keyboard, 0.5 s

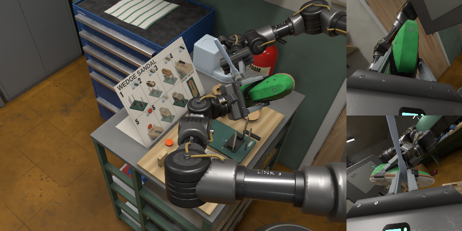R 214 712 820, -10 -15 -98, -85 52 0, 17. L 271 694 723, 93 -7 35, 29 72 -63, 72. Base. Camera 1096, 0 74 67, 100 0 0

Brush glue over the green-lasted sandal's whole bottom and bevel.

R> a13 f10 w1 k3 q4 j2 x17 L> x9
